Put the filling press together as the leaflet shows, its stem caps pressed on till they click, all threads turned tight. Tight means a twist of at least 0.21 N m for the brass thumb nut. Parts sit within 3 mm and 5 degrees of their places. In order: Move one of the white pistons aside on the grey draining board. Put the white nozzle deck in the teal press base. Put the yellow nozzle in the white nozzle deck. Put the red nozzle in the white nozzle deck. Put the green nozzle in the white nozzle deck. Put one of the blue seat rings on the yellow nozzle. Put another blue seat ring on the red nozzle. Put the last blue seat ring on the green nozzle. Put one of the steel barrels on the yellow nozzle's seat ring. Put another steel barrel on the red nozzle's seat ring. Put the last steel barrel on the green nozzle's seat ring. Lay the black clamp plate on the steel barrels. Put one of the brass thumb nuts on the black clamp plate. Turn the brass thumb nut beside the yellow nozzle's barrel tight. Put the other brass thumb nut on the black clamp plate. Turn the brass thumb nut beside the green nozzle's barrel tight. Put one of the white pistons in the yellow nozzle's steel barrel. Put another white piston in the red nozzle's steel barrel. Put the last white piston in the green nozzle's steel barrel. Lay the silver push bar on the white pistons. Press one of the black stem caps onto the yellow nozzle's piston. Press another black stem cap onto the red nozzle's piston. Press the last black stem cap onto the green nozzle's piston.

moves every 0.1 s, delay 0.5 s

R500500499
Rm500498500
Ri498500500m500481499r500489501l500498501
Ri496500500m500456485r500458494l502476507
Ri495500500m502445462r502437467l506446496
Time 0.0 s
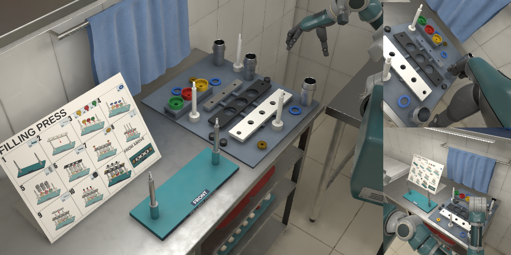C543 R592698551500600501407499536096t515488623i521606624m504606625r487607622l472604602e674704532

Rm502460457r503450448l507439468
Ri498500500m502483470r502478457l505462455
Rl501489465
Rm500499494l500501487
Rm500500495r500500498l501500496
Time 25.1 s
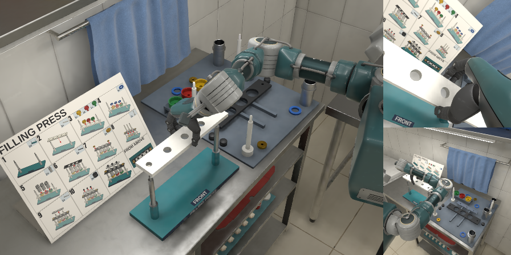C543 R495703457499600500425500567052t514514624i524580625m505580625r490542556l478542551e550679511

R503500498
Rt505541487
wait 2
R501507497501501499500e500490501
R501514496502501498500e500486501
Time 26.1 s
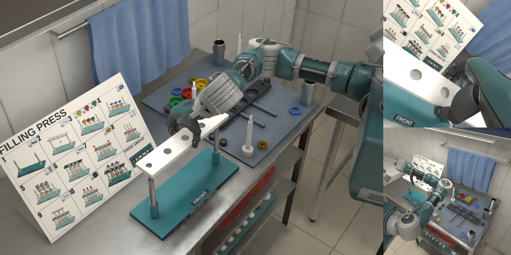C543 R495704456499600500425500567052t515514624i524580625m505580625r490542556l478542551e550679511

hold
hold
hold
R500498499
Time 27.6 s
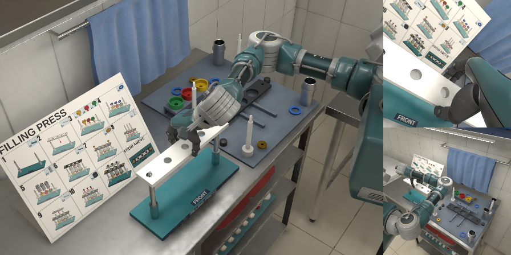C543 R495712456501600501426500567052t515514624i524580625m505580625r490542556l478542551e551675512

R501503499
hold
hold
hold
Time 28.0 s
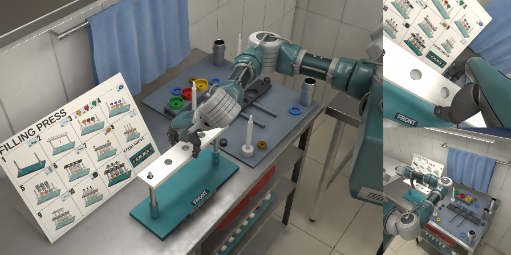C543 R496713456501600502425500566052t515514624i524580625m505580625r490542556l478542551e551675512

hold
hold
R501500498
hold
hold
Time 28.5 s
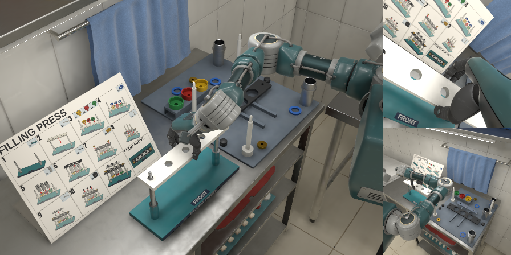C543 R496715456501600502425500567052t515514624i524580625m505580625r490542556l478542551e551676512

hold
R500508499
R500518499
R500526499
R501528499
R501529499
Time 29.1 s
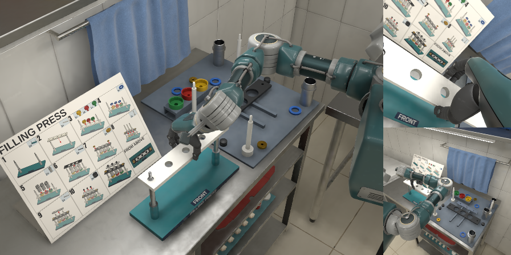C543 R496715456501600502425500567052t515514624i524580625m505580625r490542556l478542551e551676512

R501529499e498473501
R500525499e498469501
R500517501
R501513500
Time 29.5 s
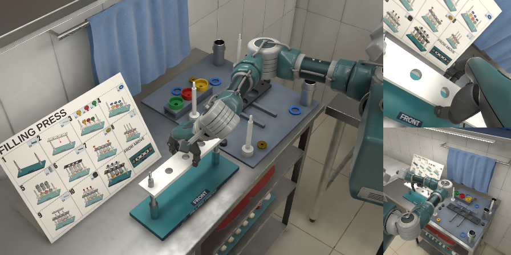C543 R495725456501600502425500567052t515514624i524580625m505580625r490542556l478542551e551682512

R501507499
hold
hold
R500500499t502531493i498483498m500485497
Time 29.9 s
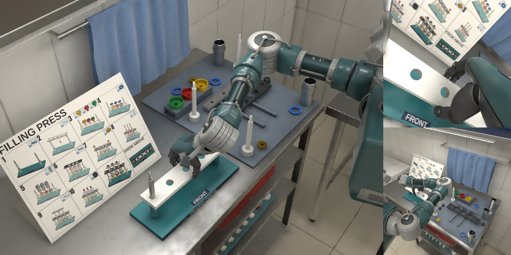C543 R496736456501600502425500566052t515514624i524580625m505580625r490542556l478542551e551677512

Rt500511499i499494500m500495499
Rt500499500i500501500m500501500
Rt500499500m500501500
Rt500499500i500502500m500502500
Rt500499500i500502500m500502500
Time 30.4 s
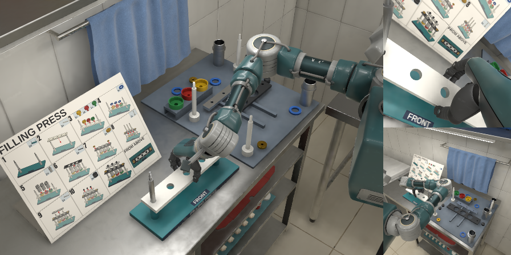C543 R496738456501600502425500567052t515514624i524580625m505580625r490542556l478542551e551678512

Rt500495500i500505500m500505500r500499501l500499501
Rt500489499i500510500m500509500r500497503l500500503
Rt500493500i500507500m500507500r500498506l500499504
Rt500498500i500502500m500502500l501498505
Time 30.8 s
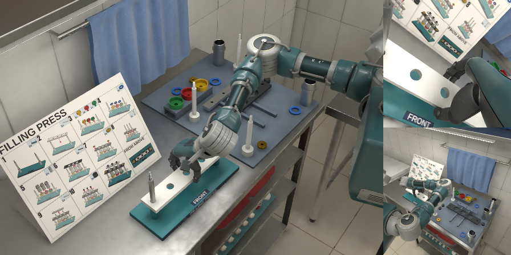C543 R495738456501600502425500567056t515511624i524582625m506582626r490542556l478542551e551678512

Rr500500503
Rr500500502l500500502
Rt500501500r500500502l500500502
Rr500500502
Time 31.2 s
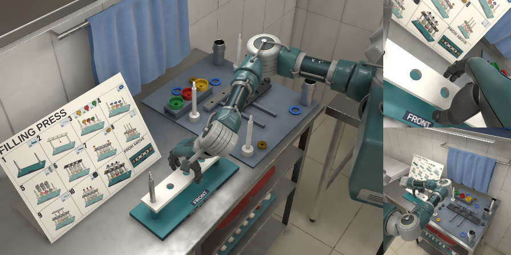C543 R495738456501600502425500567074t515502624i524591626m506591626r490540559l478542554e551678512

R501498499r500500502
R501489499r500500502
R501480502500499500500t500503500i500498500m501497500l501499501
R501474512500495500500t500504500i500499500m501498499
R502474524499492500500t501512500i499495500m500495499r500501498l501500499
R501475535499489500500t500502500i500499500m500499500r500501500l500500501e527483535
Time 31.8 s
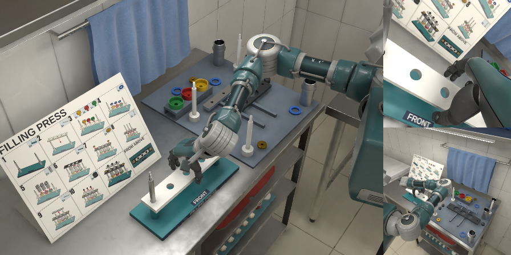C543 R495738456501600502425500567071t515504624i524590626m506590626r490540564l478540558e551678512

R500477540500487500500t500498500i500499500r500500501l500500501
R498482534500490500500l500500501
R497488523500494500500
R497493511
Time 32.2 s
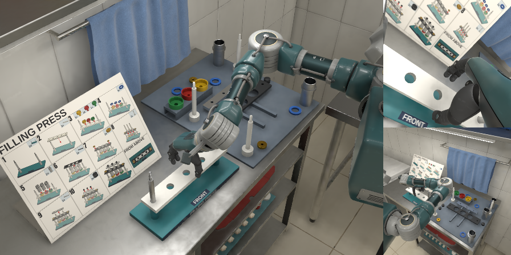C543 R496730459501600502422500563066t515507624i524588626m507587625r490540566l479539559e555673518

hold
hold
hold
B501500499
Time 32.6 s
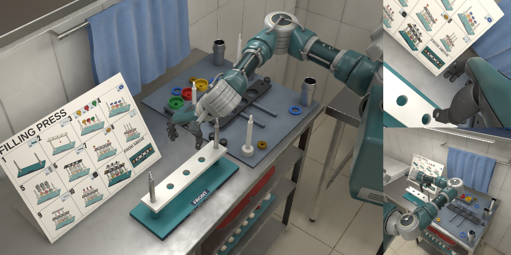C543 R495721474501600501414500551064t515507624i524587626m506586625r490540566l479539560e565669530

B505501490
B513502474
B522504456
B530504442
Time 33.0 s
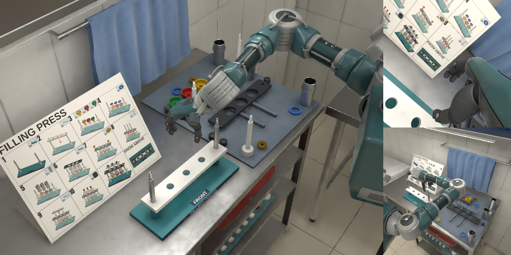C543 R494720476501600501413500549065t515507624i524587626m506587625r490540566l479539560e566669531

B534505435
B535504434
B531504439
B525503450
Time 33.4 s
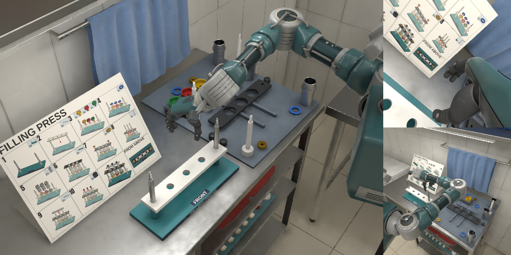C543 R494720480501600502415500552065t515507624i524587626m506586625r490540566l479539560e567669533

B517503466
B508501485
hold
hold
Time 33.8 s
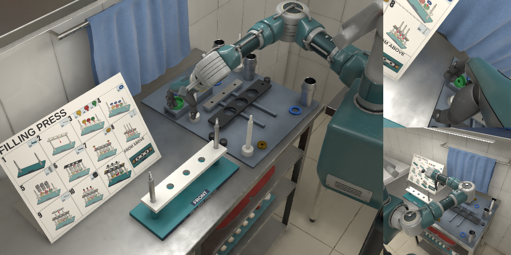C543 R492721507501600501425500567065t515507624i524587626m506587625r490540566l479539560e574669545

hold
hold
hold
hold
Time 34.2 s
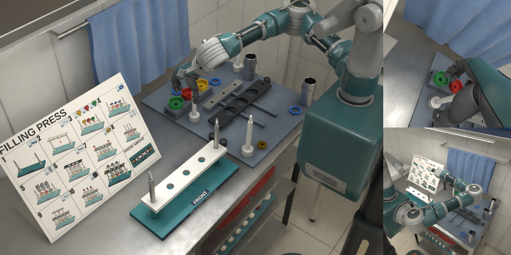C543 R494720522501600501433500574065t515507624i524587626m506587625r490540566l479539560e579669551

hold
R494499507
R487500518500498500500
R481501529500495500500
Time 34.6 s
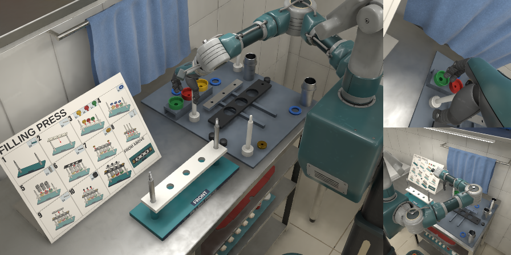C543 R495720522501600501433500574065t515507624i524587626m506587625r490540566l479539560e579669551

R479502537500492500500
R482505542500489501500e511505505
R490508543500487501500
R506511543500485501500
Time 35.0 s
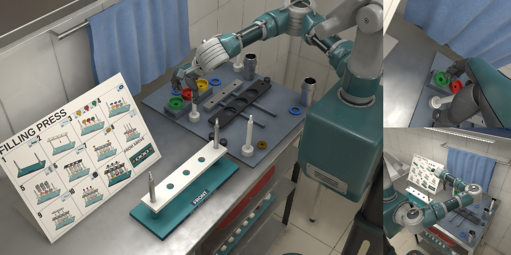C543 R494720523501600501433500574065t515507624i524587626m506587625r490540566l479539560e579669551

R519514541500484501500
R530515538499485501500
R535516533499486500500e543509510
R536516529500487500500e541508507
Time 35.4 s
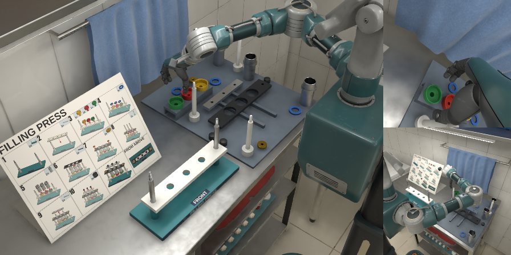C543 R484722540501600501424500565065t515507624i524587626m506587625r490540566l479539560e583671553

R535517525500490500500e538506505
R528514518500494500500
R520509512500497500500
R510504505
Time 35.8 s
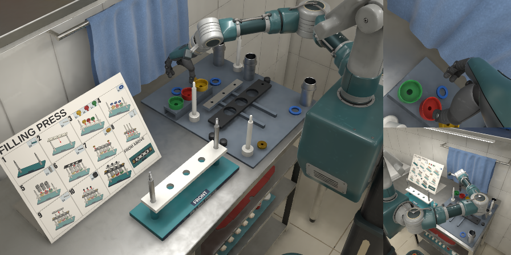C543 R492728557500600500411500546065t515507624i524587626m506587625r490540566l479539560e599676558

hold
hold
hold
hold
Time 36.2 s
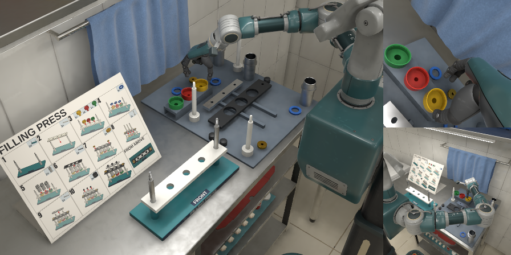C543 R505734567500600501406500535065t515507624i524587626m506587625r490540566l479539560e612678559

hold
R500498499
hold
hold
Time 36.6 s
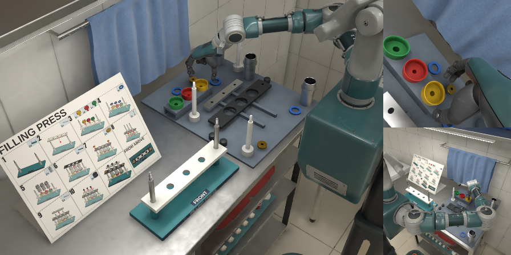C543 R507735568500600500406500534065t515507624i524587626m506587625r490540566l479539560e613678559

hold
R498509496
R496518493t500503500i500498500m500497500
R496523494t500505500i500496500m500495500
R499520497t500505500i500496500m500495500
R500512498t500505500i500496500m500495500
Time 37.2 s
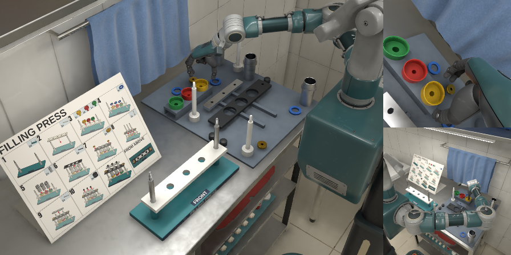C543 R507735569500600500406500534065t515507624i524587626m506587625r490540566l479539560e613678559

R501504498t500504500i500495500m500495500
Rt500504500i500495500m500495500
Rt500504500i500495500m500495500
Rt500499500i500495500m500499500
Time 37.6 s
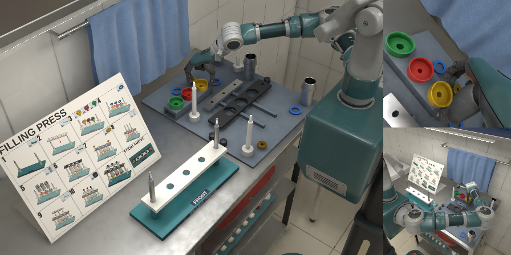C543 R505742567500600500406500534058t515510624i524584626m506583625r490540566l479539560e611681559

Ri500494500
Rt500508499i500497499m500496498r500500499l500500499
Rt501519498i499494499m500491498r500500497l500500497
Rt502526495i499490498m500488497
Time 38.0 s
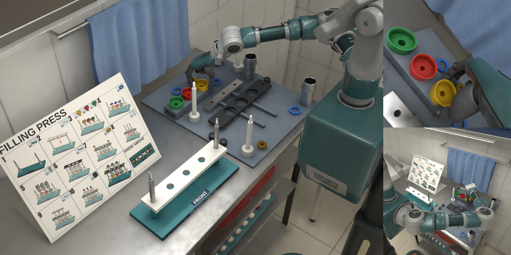C543 R506744567500600500406500534049t515514624i524578626m506578626r490540566l479539560e611682559

Rt502524495r500500497l501500497
R500497499t502524495i499488498m499487497r500500497l501501498
R499488499r500500497l501501498
R499477498r500500497l500500498
R495470495
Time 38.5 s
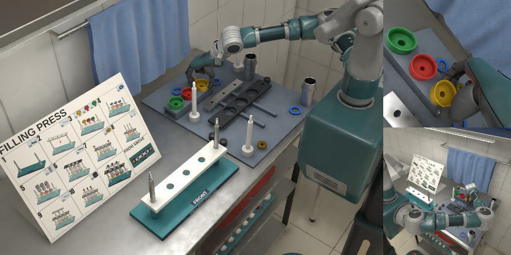C543 R506744567500600500406500534046t515515624i524576625m507577625r490540564l479539558e611682559

R490469491r500500497l500500498e493487500
R479467484e482485499
R471466476499500500500e473485497
R467466468r499501499l500501498e467484495
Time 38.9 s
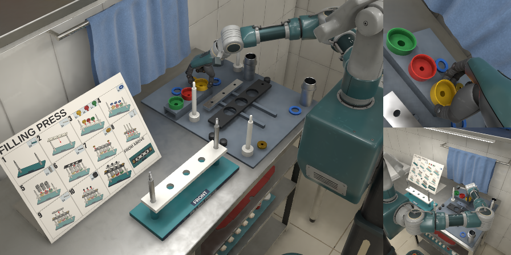C543 R506743567500600500406500534045t515516624i524576625m506576625r491540561l479540555e611682559

R468468463500500500500
R471470458
R475475453i498488498r500501499l500501499
R479481448
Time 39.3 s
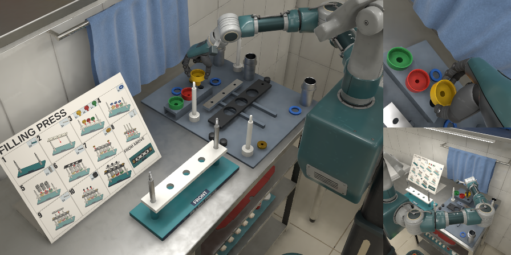C543 R501730564500600500406500534045t515516624i524576625m506576625r491540558l479540553e607676559

R483485445e472488489
R488490443t501524495r500502499e473488488
R491494442e475491488
R494499441e474496487
